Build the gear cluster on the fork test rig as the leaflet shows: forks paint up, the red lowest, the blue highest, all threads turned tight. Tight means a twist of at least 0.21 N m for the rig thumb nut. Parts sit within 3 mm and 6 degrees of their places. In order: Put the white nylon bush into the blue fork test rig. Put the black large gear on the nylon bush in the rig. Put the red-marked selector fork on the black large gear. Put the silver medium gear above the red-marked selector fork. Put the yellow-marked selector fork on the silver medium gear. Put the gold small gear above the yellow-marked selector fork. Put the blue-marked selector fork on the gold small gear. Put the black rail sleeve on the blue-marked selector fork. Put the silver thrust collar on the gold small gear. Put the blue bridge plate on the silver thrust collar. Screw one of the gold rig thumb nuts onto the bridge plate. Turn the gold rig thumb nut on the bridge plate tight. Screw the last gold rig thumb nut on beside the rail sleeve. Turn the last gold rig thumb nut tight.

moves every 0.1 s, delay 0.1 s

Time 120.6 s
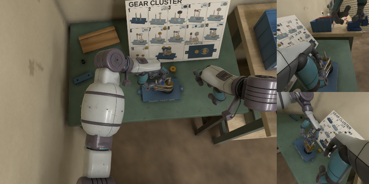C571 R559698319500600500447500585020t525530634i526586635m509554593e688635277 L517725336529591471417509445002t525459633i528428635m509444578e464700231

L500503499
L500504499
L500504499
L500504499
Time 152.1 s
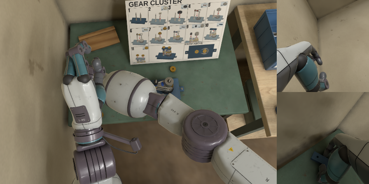C571 R434751352494600497456500590014t524534633i526583635m509554593e543662273 L473616313503515599528595485014t524466633i526417635m509446593e470727189

Rt500501500i501496501
Ri500501500
Rt500502499i500497499m500500499
Rt500506497i500494497m500499496
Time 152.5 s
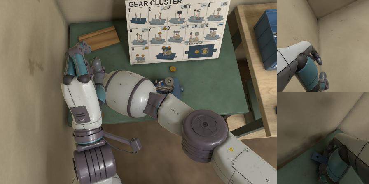C571 R434751352494600497456500590012t524535633i527581635m509554593e543662273 L473616313503515599528595485014t524466633i526417635m509446593e470727189

Rt501509497i501490497
R500500500m500500496
R500497500t501509497i502490497m500500496
R499494501t501510497m500500496
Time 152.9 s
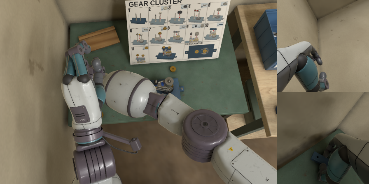C571 R434751352494600497456500590010t524536633i526579634m509554588e544662273 L473616313503515599528595485014t524466633i526417635m509446593e470727189

R499490501i502489496m500500496
R500488500m500500496
R501488499
R500490499t501511496m500500496
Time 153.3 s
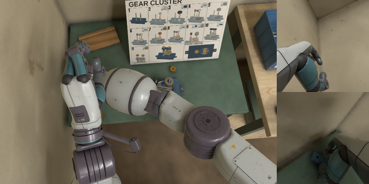C571 R433747352494600497456500590010t524536633i527579635m509554583e545661275 L473615313503515599528595485014t524466633i526417635m509446593e470727189

R500492500
R500496500
Rm500502499
hold
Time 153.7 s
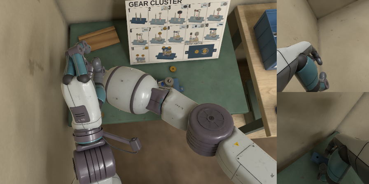C571 R433744352494600497456500590010t524536633i527579635m509554580e547660277 L473615313503515599528595485014t524466633i526417635m509446593e470727189

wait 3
R501500500e502497502
Re502497502
hold
hold
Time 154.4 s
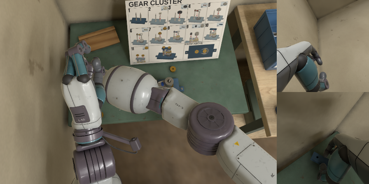C571 R434744352494600497456500590011t524536633i527579635m509556579e547659277 L473615313503515599528595485014t524466633i526417635m509446593e470727189

hold
R507489498500501500500
R516478497500502500500
R531472497500504500500
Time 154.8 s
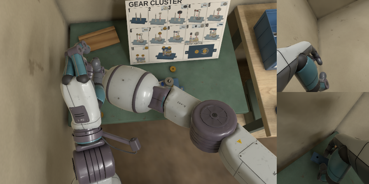C571 R435741351494600497457500590011t524536633i527579635m509556579e550659279 L473616313503515599528595485014t524466633i526417635m509446593e470727189

R542474494499505500500e557490533
R548477493499506500500e560490530
R549478492499506500500e557491524
R549479491498506499500e554492519
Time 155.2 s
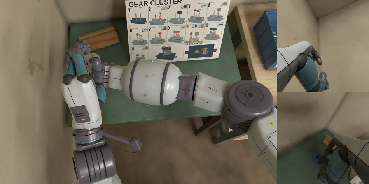C571 R452731349493600499464498593011t524536633i527579635m509556579e572655292 L474615313503515599528595485014t524466633i526417635m509446593e470727189

R549479492498506499500e551491516
R549479492499506499500e549491513
R549479492499506499500e547491511
R549478492499506499500e546490508
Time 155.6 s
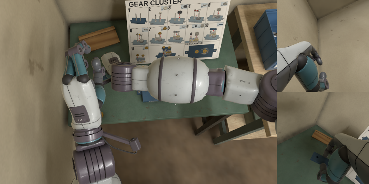C571 R472723345492600499472499596011t524536633i527579635m509556579e595652299 L473616313503515599528595485014t524466633i526417635m509446593e470727189

R550479493498507499500e545490506
R550480493498507499500e545490504
R550483492499507499500e545491502
R551487491499507499500e545493499
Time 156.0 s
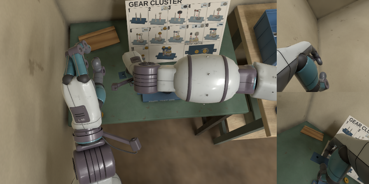C571 R492714342492600499481499598011t524536633i527579635m509556579e614649301 L473616313503515599528595485014t524466633i526417635m509446593e470727189

R552489492499507499500e545494497
R552494492499506499500e544496495
R550498492499506499500e542497493
R540500494499505499500e533498493
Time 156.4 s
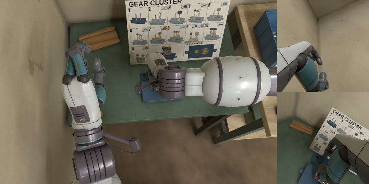C571 R513711338492600500490499600011t524536633i527579635m509556579e633647300 L473616313503515599528595485014t524466633i526417635m509446593e470727189

R528500496499504499500e522498495
R514501497
R505500499
hold
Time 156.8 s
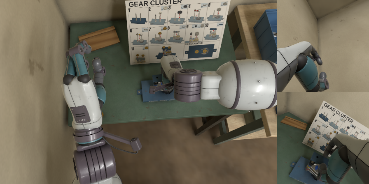C571 R523711336492600499495500600011t524536633i527579635m509556579e644647297 L474616313503515599528595485014t524466633i526417635m509446593e470727189

hold
R500503501500500499500
R500506501501501499500
R499508501501501498500
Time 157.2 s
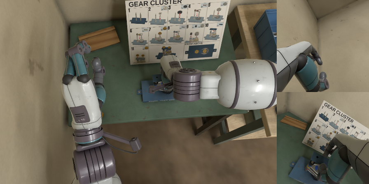C571 R523712337494600499495500600011t524536633i527579635m509556579e644646297 L473615313503515599528595485014t524466633i526417635m509446593e470727189

R499508501
R499506501
R500506500
R501503500
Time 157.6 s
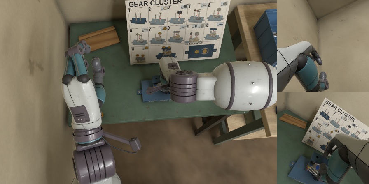C571 R523715337495600500496500600011t524536633i527579635m509556579e642648297 L473616313503515599528595485014t524466633i526417635m509446593e470727189

R501502500
R501501501
R500502501
R500503500
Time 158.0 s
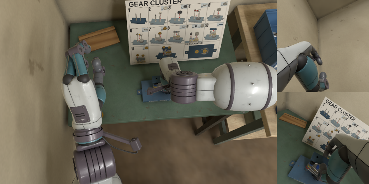C571 R523716337495600500496500600011t524536633i527579635m509556579e642649297 L473616313503515599528595485014t524466633i526417635m509446593e470727189

R500503500
R500503500
hold
hold
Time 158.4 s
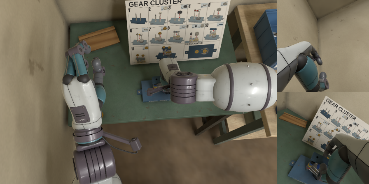C571 R523717337495600500496500600011t524536633i527579635m509556579e642650297 L473616313503515599528595485014t524466633i526417635m509446593e470727189

hold
R500503500t502510496i502489494m500500499
R500506500
R500508501
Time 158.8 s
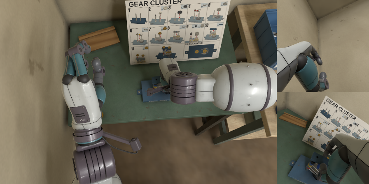C571 R523718337495600500496500600011t524536633i527579635m509556579e642650297 L473615313503515599528595485014t524466633i526417635m509446593e470727189

R500507501
R500506501e499500500
R500504500
hold
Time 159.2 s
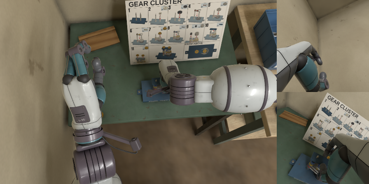C571 R523721337495600500496500600011t524536633i527578635m509556578e642651297 L473616313503515599528595485014t524466633i526417635m509446593e470727189

R500500500
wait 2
Rt501505499i501494498
Rt500500501i500499500
Rt500499500i500501500
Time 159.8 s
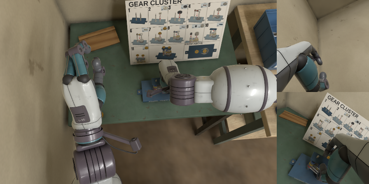C571 R523721337495600500496499600011t525535633i527578635m509556578e642651297 L473616313503515599528595485014t524466633i526417635m509446593e470727189

hold
Rt500499499i500501499
R500497501i500501500
R500485501t500495500i499505500m500500501
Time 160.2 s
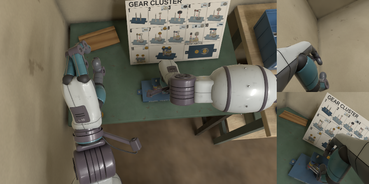C571 R523721337495600500496500600014t524534633i527580635m509556578e642651297 L473616313503515599528595485014t524466633i526417635m509446593e470727189

R500472500t500494500i499507500m500499506
R500468499t500496500i499505500m500500507e501483504
R500474499t499500500m500500507
R499484500t500502500m500500507
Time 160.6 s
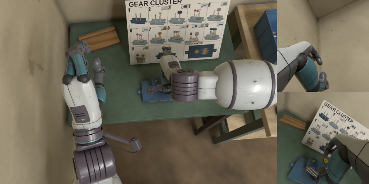C571 R523711337495600501496499600022t524528633i526586635m509555584e642647298 L473616313503515599528595485014t524466633i526417635m509446593e470727189

Rm500499506
Rm500499505
hold
Rm500500502
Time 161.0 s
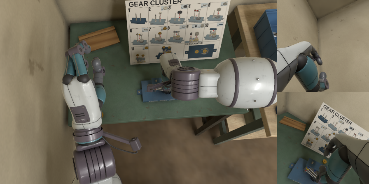C571 R523708337495600500496500600020t524530633i526586635m509554592e642645298 L473616313503515599528595485014t524466633i526417635m509446593e470727189

hold
Rt500499501i499502502m500500501
Rt500492510i499510512m499501514
Rt501479519i501526519m498513538
Rt501465517i504535514m499547555
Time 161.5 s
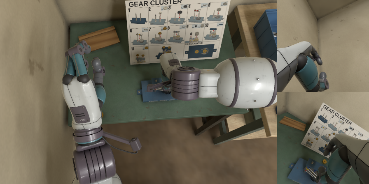C571 R523708337495600500496500600028t524525640i524594644m508554602e642645298 L473616313503515599528595485014t524466633i526417635m509446593e470727189

Rt498466508i506529505m501571544
Rt497478500i507515500m502552521
Rt497491498i505505499m502529502
Ri503501500m501513499
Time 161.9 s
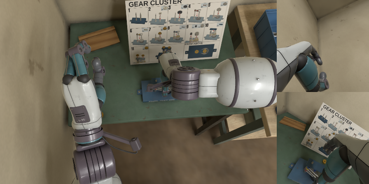C571 R523708337495600500496500600116t523488652i532629654m508620655e642645298 L473616313503515599528595485014t524466633i526417635m509446593e470727189

hold
hold
hold
hold
R503502503500496500500t500508502i500498501m500497501
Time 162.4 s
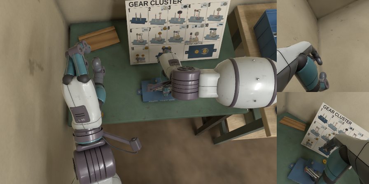C571 R523708337495600500496500600119t522487652i533630654m509630654e642645298 L473616313503515599528595485014t524466633i526417635m509446593e470727189

R505505506500492500500t500512502i500494501m500494500
R507507507500489500500t500514501i500491501m500491500
R507507507500488500500t500512500i500491500m500490500
R508508509500487500500t500510500i500491500m500489500
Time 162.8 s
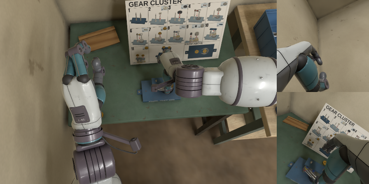C571 R524710339496600500486500599105t522498654i533623655m509624654e646645297 L473616313503515599528595485014t524466633i526417635m509446593e470727189

R508510510500486500500t500510500i500490500m500489500e516496496
R509511510500485500500t500511500i500490500m500489500e516495496
R509510511500484500500t500511500i500490500m500489500
R509510511500484500500t500511500i500490500m500489500
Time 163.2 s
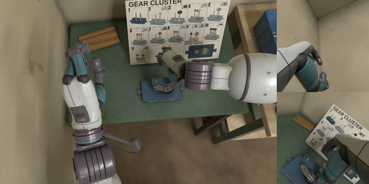C571 R528714343497600499467500594078t522511653i533610655m509610654e652643296 L473616313503515599528595485014t524466633i526417635m509446593e470727189

R510511511500484500500t499498500i500490500m500489500
R511515512500484500500i500489500m500489500
R512519513501484500500i500489500m500489500
R510515513501484501500i500489500m500490500e509497497
